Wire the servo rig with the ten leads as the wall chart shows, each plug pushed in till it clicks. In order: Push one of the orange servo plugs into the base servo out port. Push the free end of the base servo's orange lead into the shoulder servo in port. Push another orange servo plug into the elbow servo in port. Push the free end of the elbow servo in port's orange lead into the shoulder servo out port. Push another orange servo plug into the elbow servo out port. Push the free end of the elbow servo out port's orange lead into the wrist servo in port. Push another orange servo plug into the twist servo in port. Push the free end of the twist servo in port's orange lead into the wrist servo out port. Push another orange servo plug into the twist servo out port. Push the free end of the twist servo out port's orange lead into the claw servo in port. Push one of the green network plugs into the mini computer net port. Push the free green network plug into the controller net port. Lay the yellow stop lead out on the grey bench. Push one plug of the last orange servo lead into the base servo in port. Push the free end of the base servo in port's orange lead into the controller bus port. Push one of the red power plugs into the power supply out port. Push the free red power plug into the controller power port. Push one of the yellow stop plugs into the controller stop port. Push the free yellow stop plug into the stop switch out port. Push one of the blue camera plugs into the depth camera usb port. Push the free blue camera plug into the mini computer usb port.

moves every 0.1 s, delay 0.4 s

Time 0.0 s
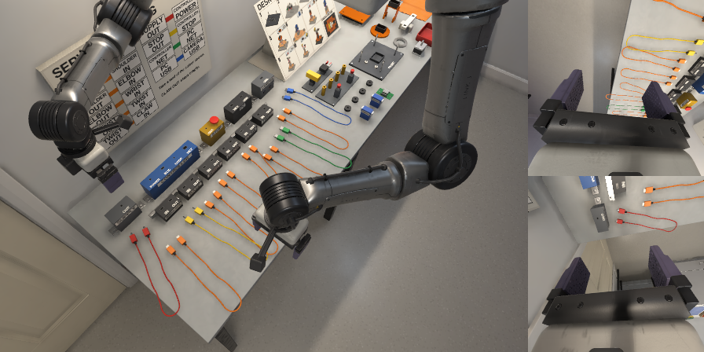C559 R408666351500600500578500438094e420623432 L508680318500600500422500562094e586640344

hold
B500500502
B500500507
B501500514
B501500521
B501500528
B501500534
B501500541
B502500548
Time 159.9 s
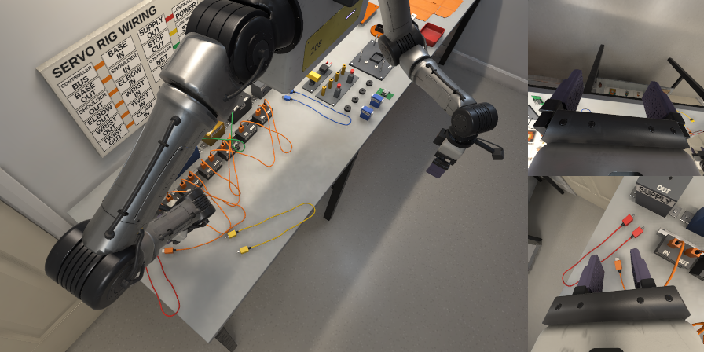C559 R428718335430571494496505600044e439623287 L626706384500600500438500421094e600665462

R499500500500500501500
hold
hold
hold
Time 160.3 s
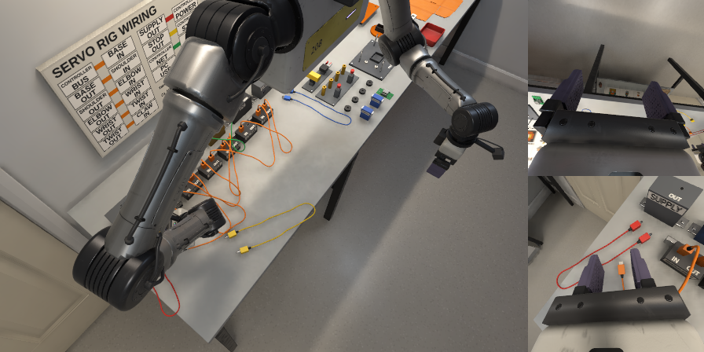C559 R429721332422562491489500599044e445629288 L627706385500600500438500421094e600665462

R500508500499501506481
R501516500499501513500
R503525501498502516500
R503529501498502516500
R501530501499501510500
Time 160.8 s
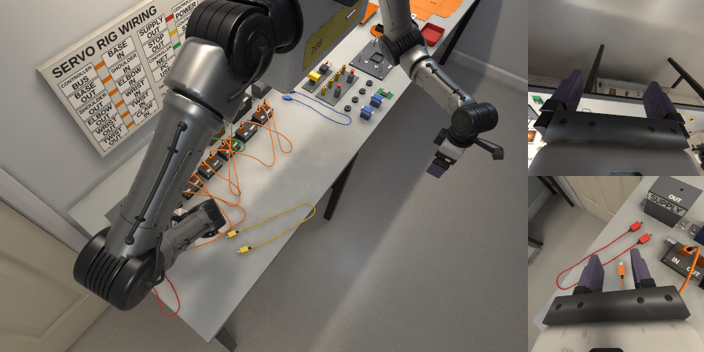C559 R429721332421561491489500599044e445630288 L626706385500600500438500421094e600665462

R501527500
R500519500
R500512499
R500506500
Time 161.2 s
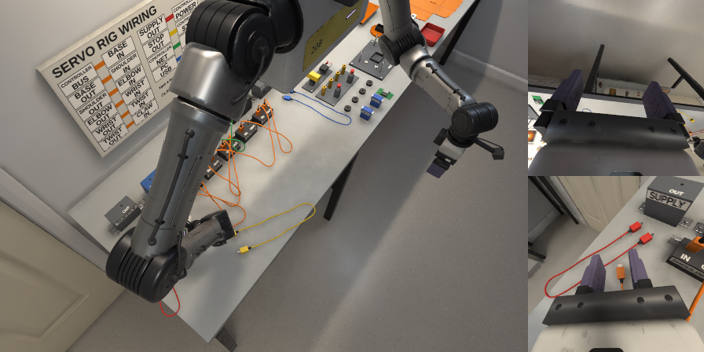C559 R429730332410544492492500600034e453642293 L626706385500600500438500421094e600665462

hold
hold
R500500500500500500475
hold
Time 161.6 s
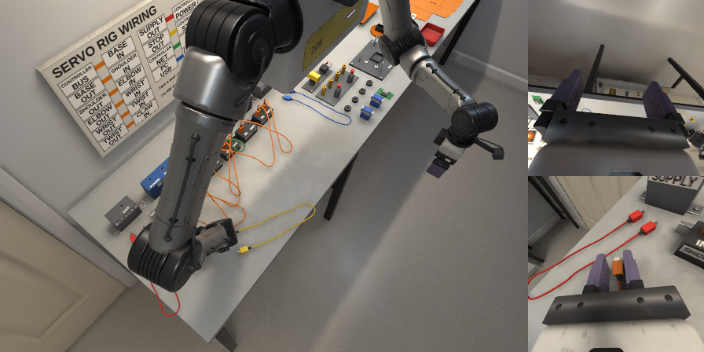C559 R429738332409541492492500600025e456648298 L626706385500600500438500421094e600665462

R500500500
hold
hold
hold
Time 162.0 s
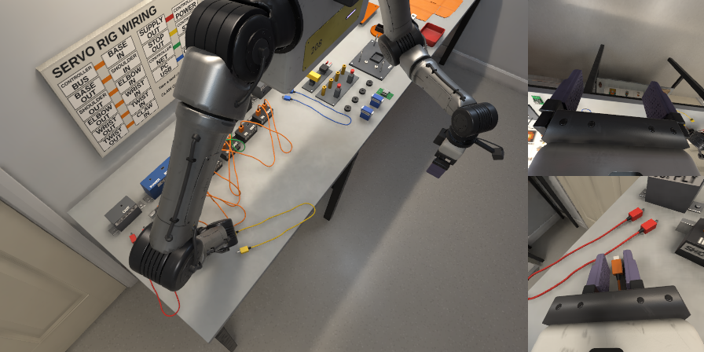C559 R429739332409541492492500600025e457649299 L626706385500600500438500421094e600665462

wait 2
R500494500499501498500
R499486500499503495500
R498472500497505490500
R497461500496507485500
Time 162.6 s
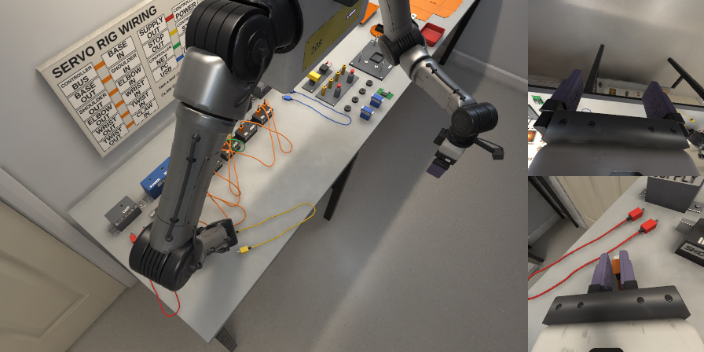C559 R429739332409541492492500600015e457649299 L626706385500600500438500421094e600665462

R496453501495509483500
R496449502495509483500
R497447505495509482500
R497450510495509482500
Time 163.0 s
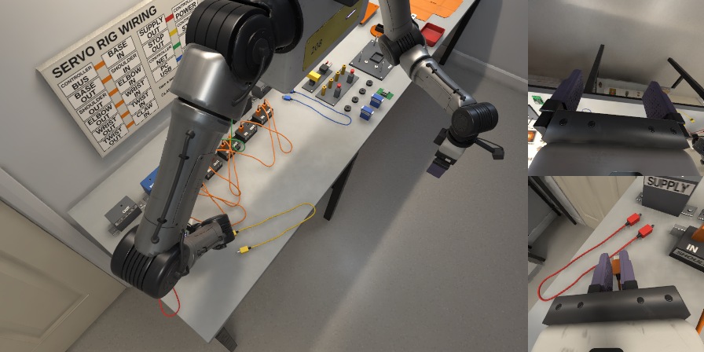C559 R429731333414550495497504600015e452642294 L627706385500600500438500421094e600665462

R494461526495509482500
R492473542495509482500
R490485553495509482500
R490492556495509483500e491516513
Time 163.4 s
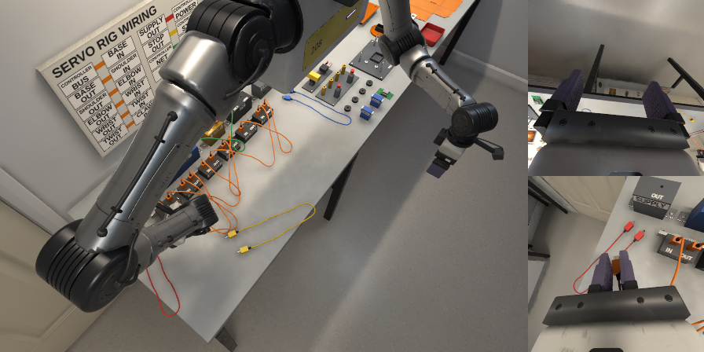C559 R428710334429570501511511599015e438619286 L626706385500600500438500421094e600665462

R491498557496509482500
R492501556495509482500
R490505556495509482500
R491508556495509482500
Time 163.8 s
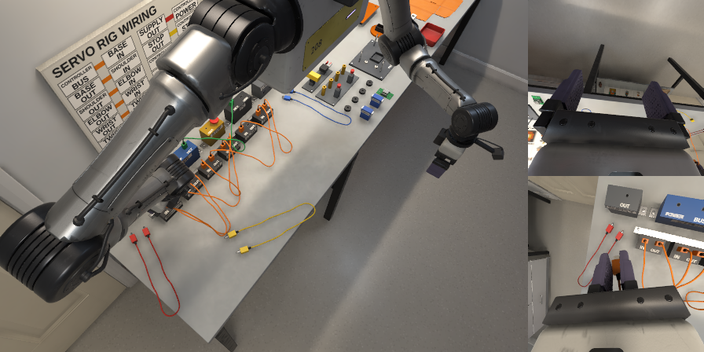C559 R424699354452588502529513595015e430612289 L626706385500600500438500421094e600665462

R492513555495509482500
R493518552495509482500e490534548
R495528540495509482500
R498534526495508483500
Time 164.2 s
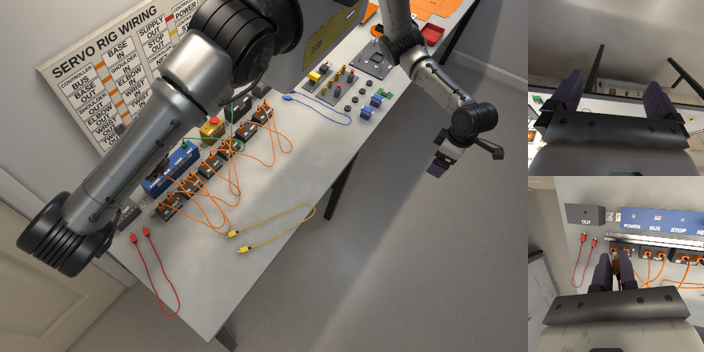C559 R421701375473596501542511590015e426621298 L626706385500600500438500421094e600665462

R500530512496507486500
R500521504497506489500
R500510499499503493500
R500503499
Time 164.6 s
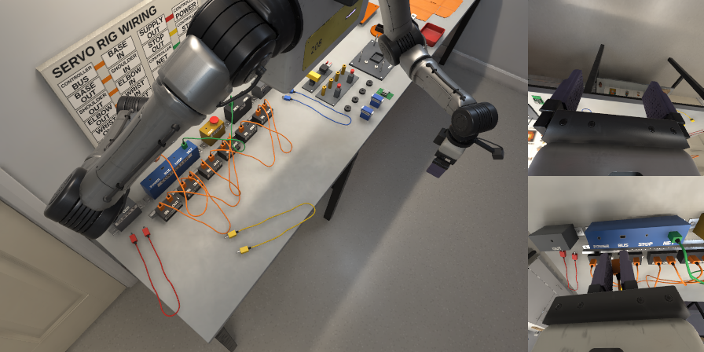C559 R419710394499600495556505583015e422635317 L626706385500600500438500421094e600665462

R500500500500500500500
hold
hold
hold
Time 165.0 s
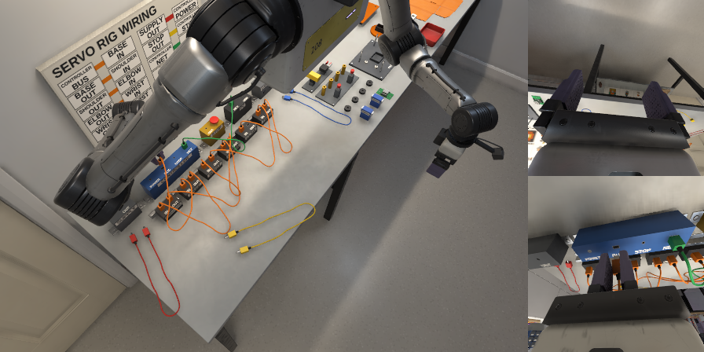C559 R419718396512599491561500579015e421639326 L626706385500600500438500421094e600665462

hold
hold
hold
hold
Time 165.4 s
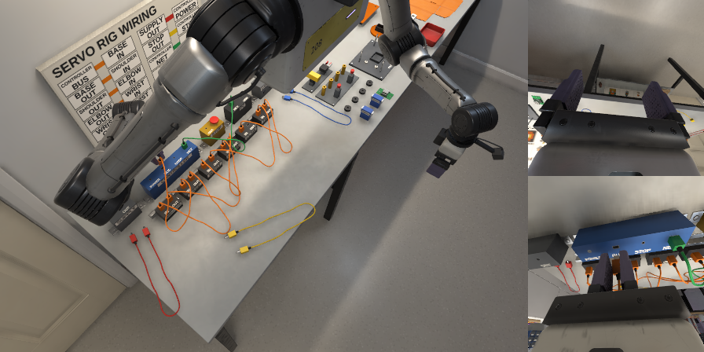C559 R419718396512599491562500579015e421639326 L626706385500600500438500421094e600665462

hold
R499505500496500495500
R498510500492500489500
R498512502490500487500e500511525
R498512502490500488500e501512525
R500510501493500492500
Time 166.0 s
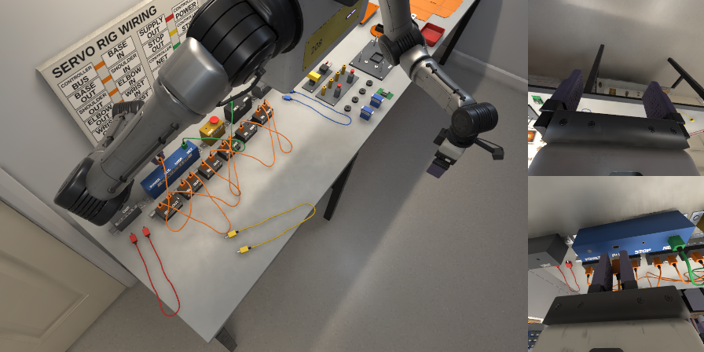C559 R419718396512599491562500579015e421639326 L626706385500600500438500421094e600665462

R499506500
R500505499
R500506500
R501506500
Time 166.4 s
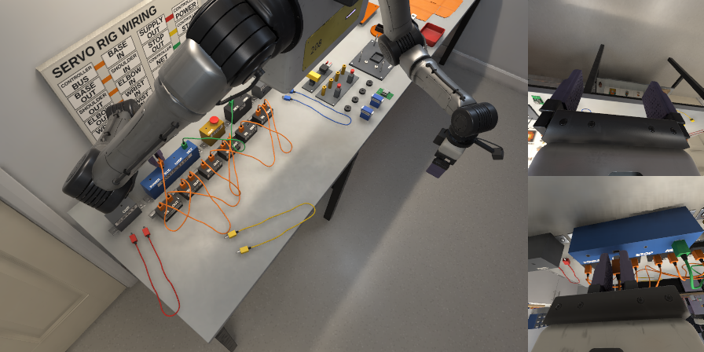C559 R418722396527594478561500579015e421643334 L626706385500600500438500421094e600665462

R500507500
R500508499
R500508499
R500506499
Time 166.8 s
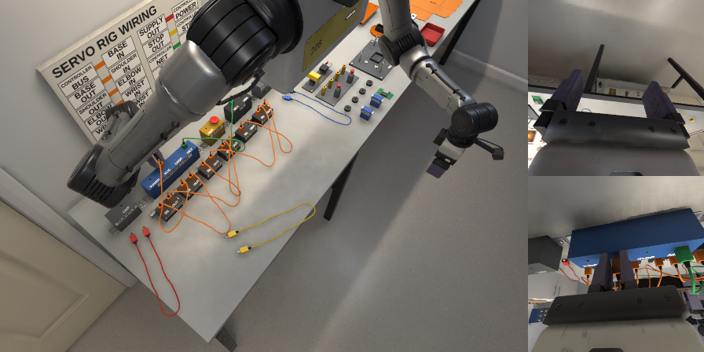C559 R418724396530592476562500579015e421644337 L626706384500600500438500421094e600666462

hold
hold
R500503499501500501515
R500501499501500501507
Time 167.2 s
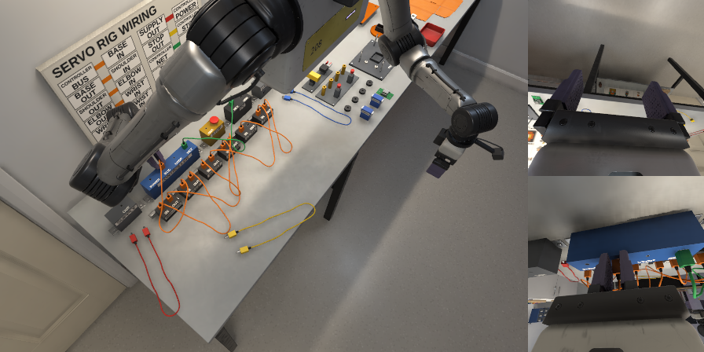C559 R418726397531592476562500579015e421645338 L626706385500600500438500421094e600666462

hold
hold
R500500500
hold
hold
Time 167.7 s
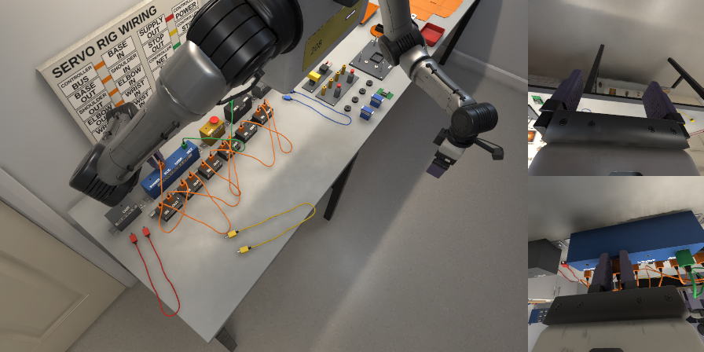C559 R418726397531592476561500579015e421645338 L626706385500600500438500421094e600666462

hold
R500496500502501502500
R500490500504502504500
R500481500508503507500
R500473500511503510500
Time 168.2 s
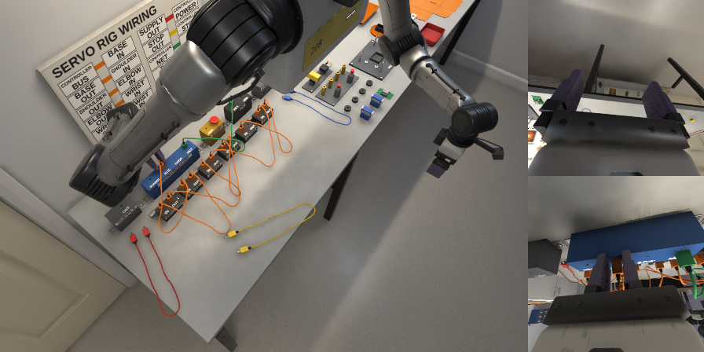C559 R418726396530592476561500579022e421645338 L626706385500600500438500421094e600666462

R499468496513504511500
R498469489514504512500e501479461
R496477479514504512500
R496486471513505512522
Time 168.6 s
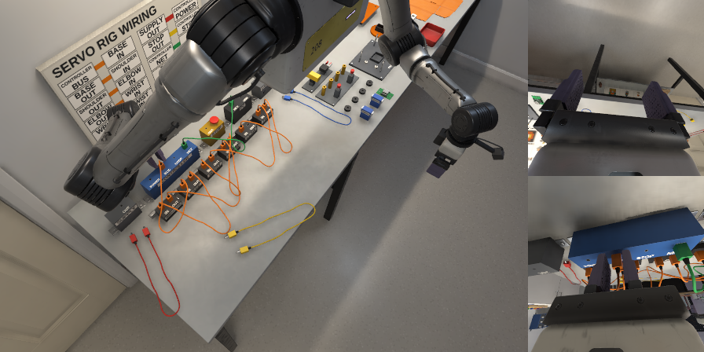C559 R418722397524595481563499577022e420642333 L626706385500600500438500421094e600666462

R495493467513505512500
R494497466514504512500
R495501466514504512500
R495503466514505512500
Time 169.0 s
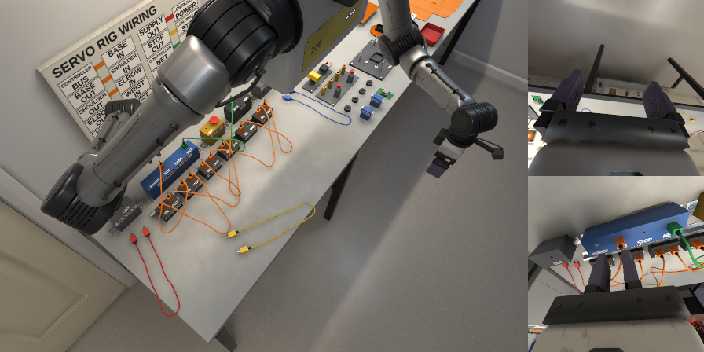C559 R417709391505600502569495572022e421630312 L626706385500600500438500421094e600665462

R495505466514505512500
R494506466513504512500
R495508468513504511500
R496509470513504511500e520493480
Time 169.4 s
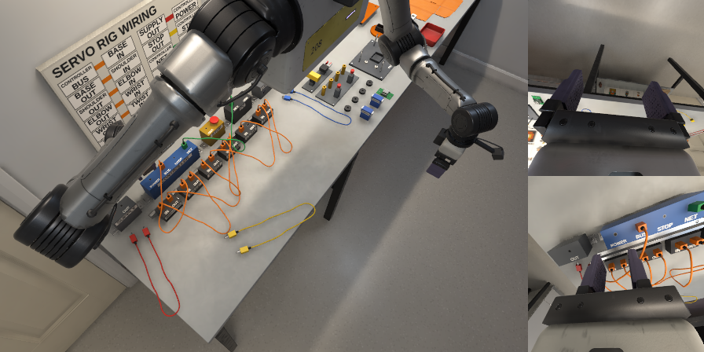C559 R414708378490598519574494567042e424621300 L626706384500600500438500421094e600665462

R497509473512504511500
R499510476511504510500
R498510480510503509500e531513484
R498510483507502507500e524512489
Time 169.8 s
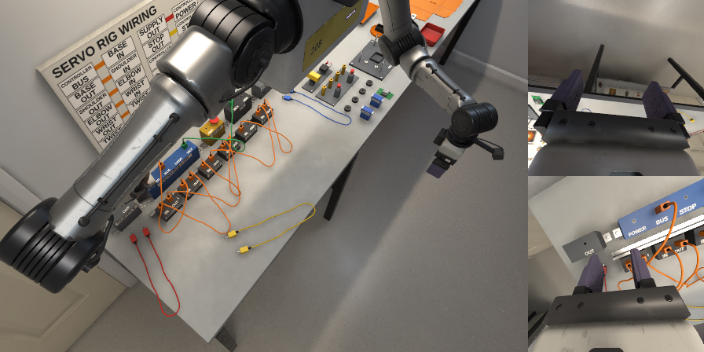C559 R412711365476589539579495561044e429611290 L626706384500600500438500421094e600665462

R498508488505502506500e515509495
R498507492505502505500e510508498
R499507493505502505500e508507499
R501507493505502504500e507508500
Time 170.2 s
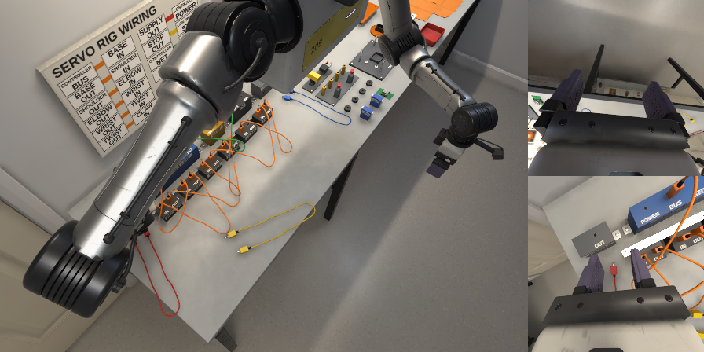C559 R411715354467578554583496556044e440614282 L626706385500600500438500421094e600665462

R501507494506502505500e502506502
R501508495507502506500e495507506
R500505498506502505500
R500502500
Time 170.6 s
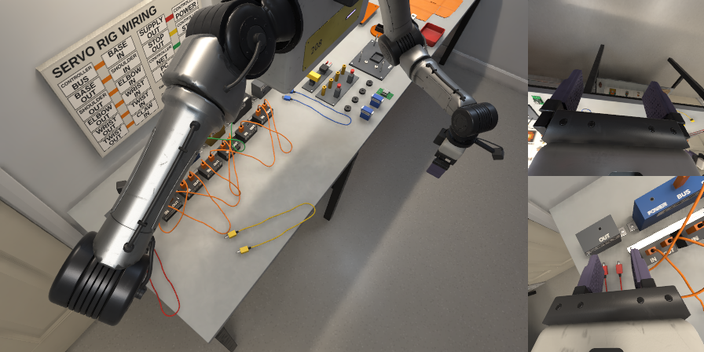C559 R410718350463570561585499553044e446618280 L626706385500600500438500421094e600665462

hold
R501501500500500500500
R500500500
hold
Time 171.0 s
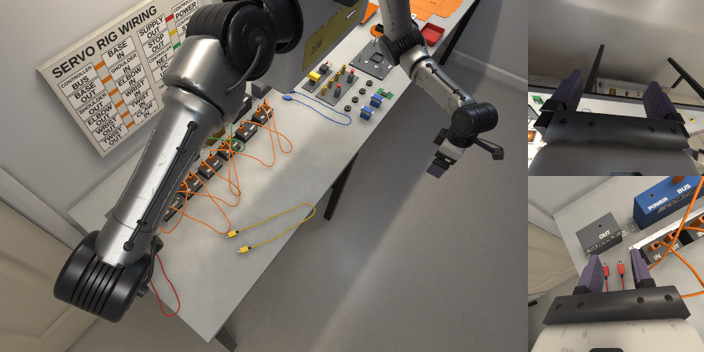C559 R410721348460562567586500551044e445620282 L626706385500600500438500421094e600665462

hold
R500507499506500504481
R500515498512500507500e501522512
R502525498515500508500e501533520
R501529499514500508500e505539524
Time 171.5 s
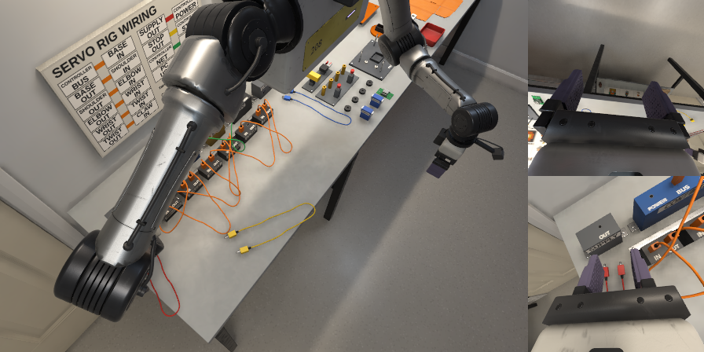C559 R410721348460562568586500551044e445620282 L626706385500600500438500421094e600665462

R501530500508500505500
R501526501503500502500
R500519500
R500513500
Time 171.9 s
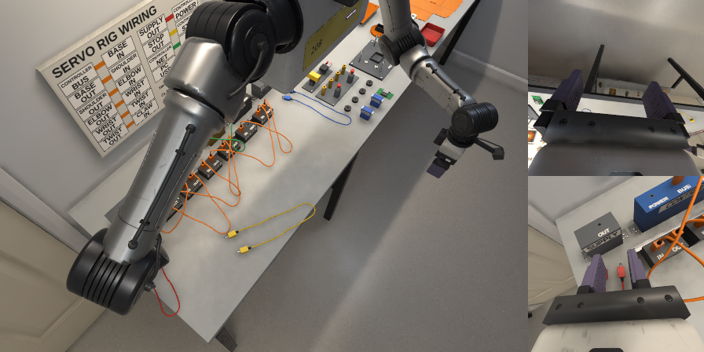C559 R411727347456549575586500551031e445628286 L626706384500600500438500421094e600665462

R500507499
hold
hold
R500500500500500500475
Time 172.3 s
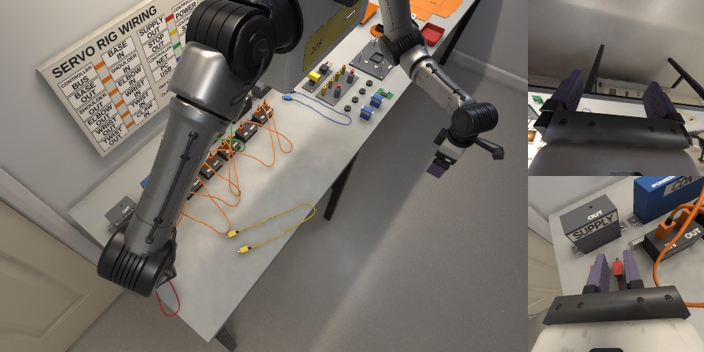C559 R411737348454540579586500550025e448640295 L626706385500600500438500421094e600665462

hold
hold
hold
hold
hold
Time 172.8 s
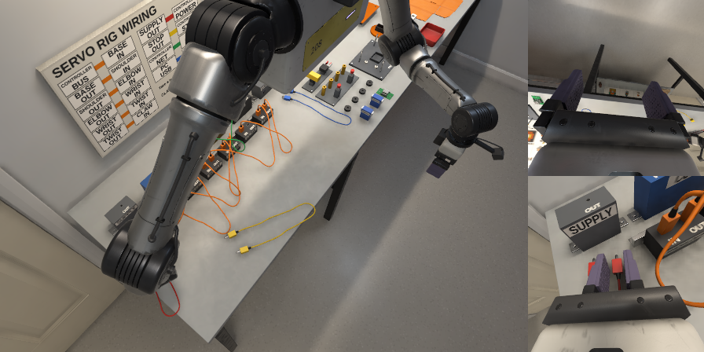C559 R411739347454541579586500550025e448641296 L626706385500600500438500421094e600665462

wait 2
R499496500498499499500
R499491500496498497500
R498482500492497493500
R497475501489496490500
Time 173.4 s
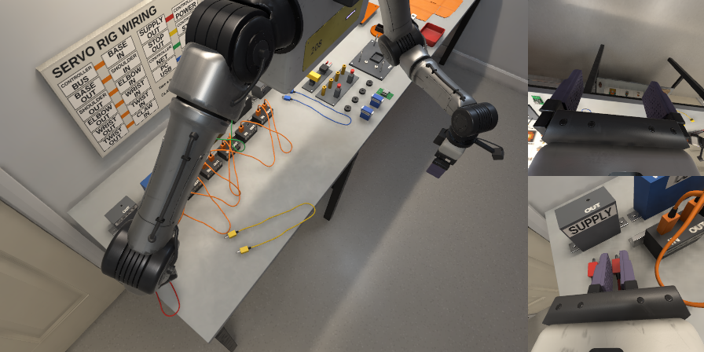C559 R411739347454541579586500550015e448641296 L626706385500600500438500421094e600665462

R497468501487496488500e480455480
R498466502487496488500e476453486
R499468502488497489500e478457491
R499471502489497489500e479461496
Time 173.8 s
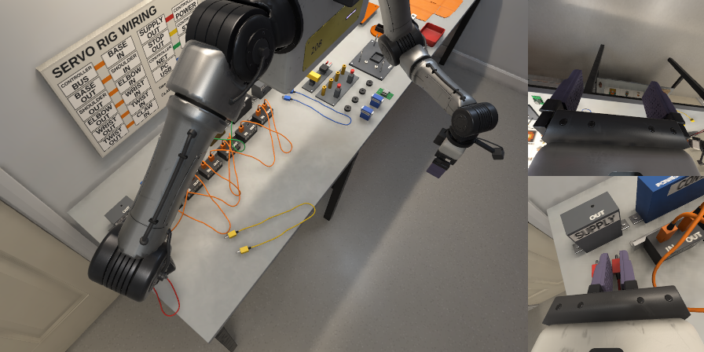C559 R410734348454550573584498554015e446636292 L627706385500600500438500421094e600666462

R499473502489497490500e478464500
R498473502490497491500e478465503
R498475501490496491500e482467503
R497477501490496491500e486471503
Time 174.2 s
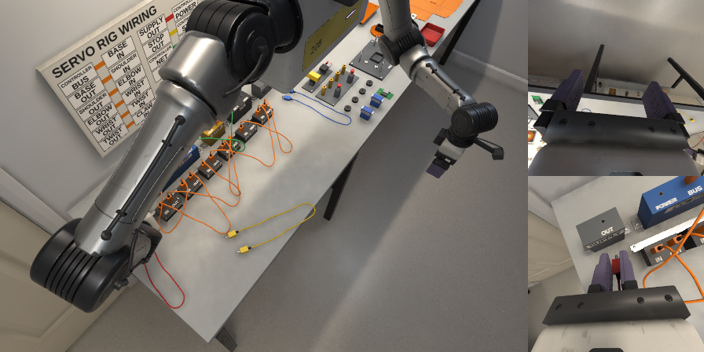C559 R410721348460570560581495559015e438617285 L626706384500600500438500421094e600665462

R496479503491497491500e490478503
R495480504491497492500e493482502
R492483507491497492500e494487502
R488487510491497492500e493496506
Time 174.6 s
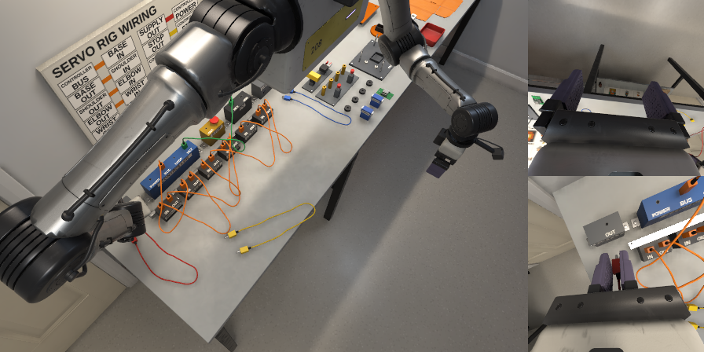C559 R409709349468582547577494564015e429602286 L626706385500600500438500421094e600665462

R485490513491497492500
R482495517490497491500
R478503521488496489500
R477513522487496488500
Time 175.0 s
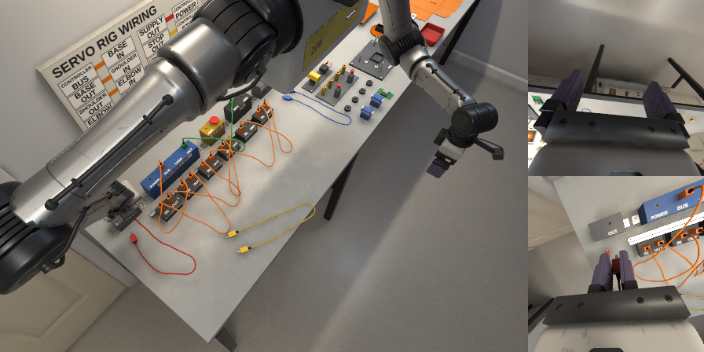C559 R406702351476591534573494568015e426595287 L626706384500600500438500421094e600665462

R480523519486496487500
R488529512486496487500
R494532506486495488500
R498528501488496490500
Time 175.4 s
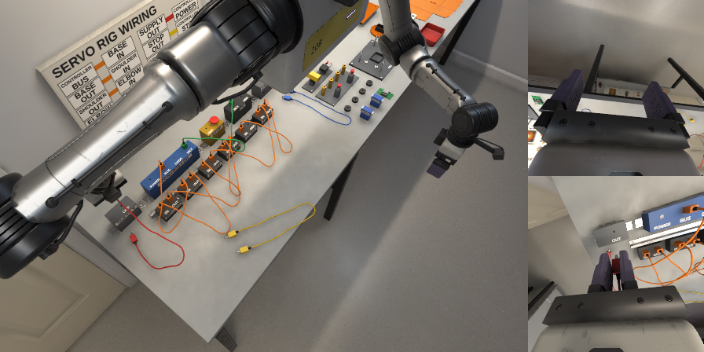C559 R398701359487597519569495572015e421598292 L626706384500600500438500421094e600665462

R499519500490497492500
R500510499493498495500
hold
hold
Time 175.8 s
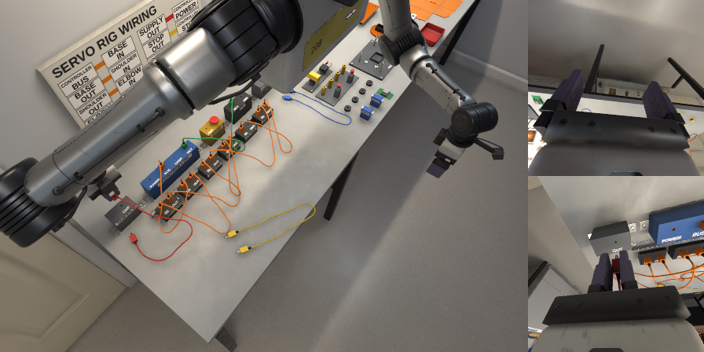C559 R393713363505600499564498577015e414610306 L626706385500600500438500421094e600665462

hold
hold
hold
R500500500500500499500
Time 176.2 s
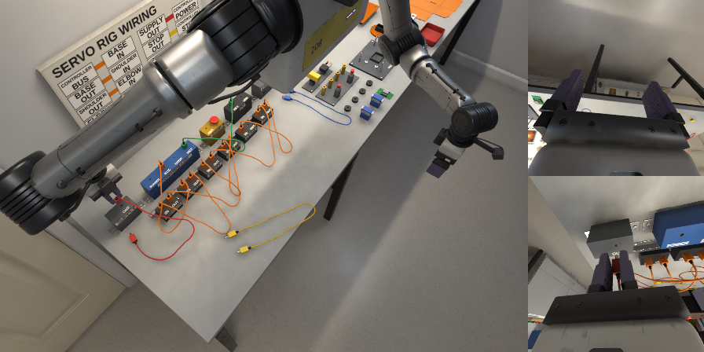C559 R393717363511599491562500578015e412615312 L626706385500600500438500421094e600665462

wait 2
R499505501496500495500
R498510502492500490500
R497512503490500487500
R497511503490500488500
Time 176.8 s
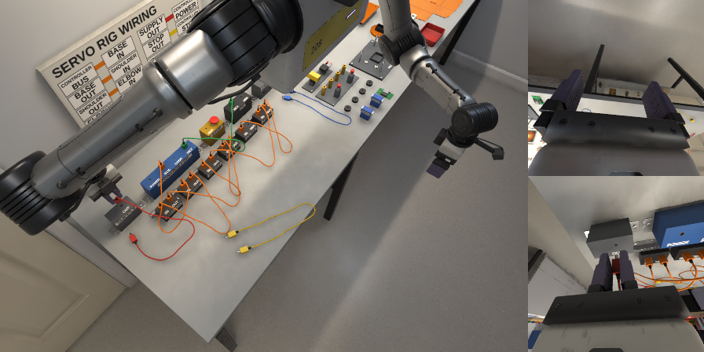C559 R393717363512599491562500579015e412615313 L626706385500600500438500421094e600665462

R499509501493500492500
R500507500
R500506499
R500506499
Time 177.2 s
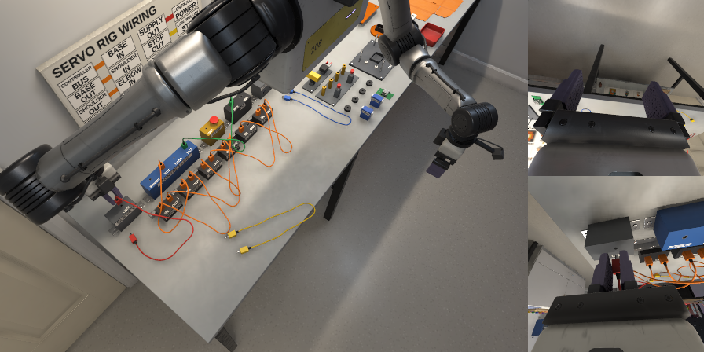C559 R393720364523596482562500579015e411620320 L626706385500600500438500421094e600665462

R500506500
R500507500
R500508500
R501508500
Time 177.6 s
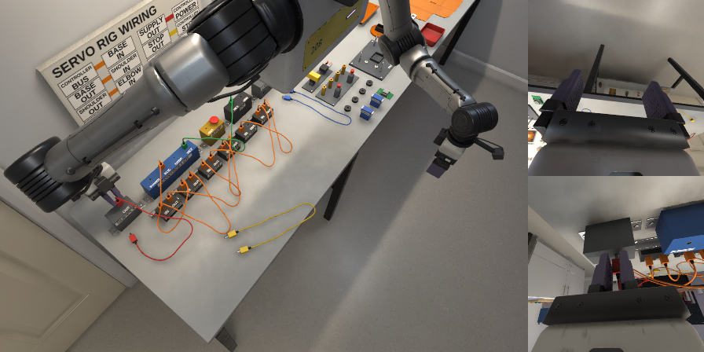C559 R392724364530592476562500579015e410623326 L626706384500600500438500421094e600665462

R501507500
hold
hold
R501503500501500501515
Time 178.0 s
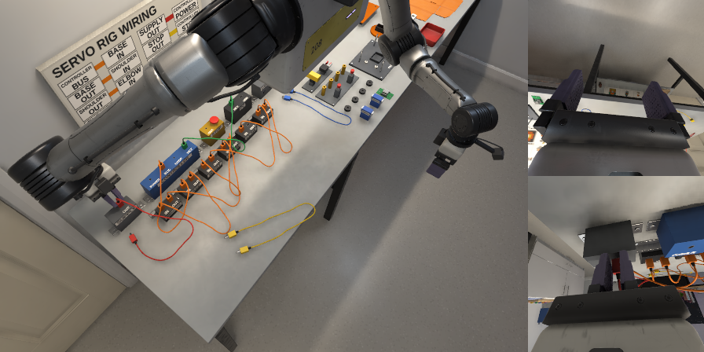C559 R392725364531592476562500579015e410625327 L626706384500600500438500421094e600665462

R501501500501500501507
R501500500
hold
hold
hold
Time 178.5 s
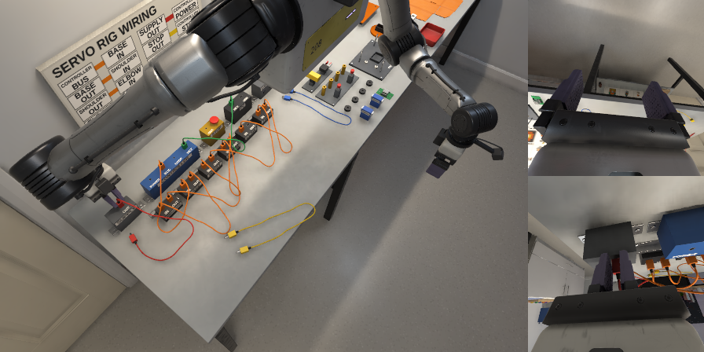C559 R392726364531592476562500579015e410625327 L626706384500600500438500421094e600665462

hold
hold
R500497500502500502500
R499493500504501504500
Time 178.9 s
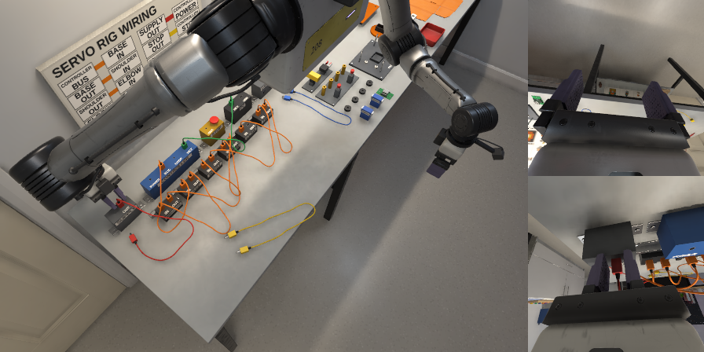C559 R392726364530592476562500579022e410625327 L626706385500600500438500421094e600665462

R499486500508502508500
R499480501512503512500
R500475500515504514500
R501473500515504514500
R502473497515503514500
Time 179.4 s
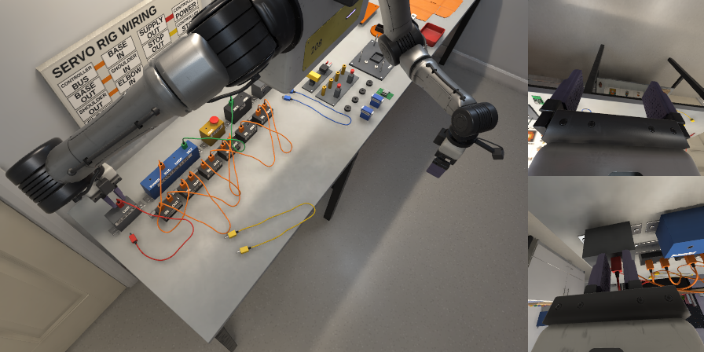C559 R392725364527594479562500578022e410623325 L626706385500600500438500421094e600665462

R503474494515503514522
R505478487514504514500
R507483483514504513500
R509490480514504513500
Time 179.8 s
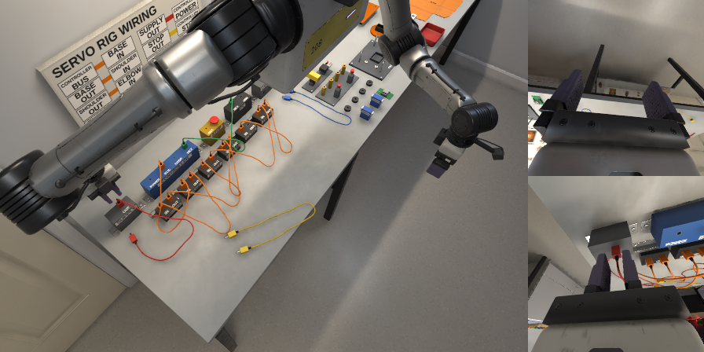C559 R392715364509600496567497575022e412613311 L626706384500600500438500421094e600665462

R509495478514504514500
R508499481512503511500
R507501486510502509500
R505502489508502508500
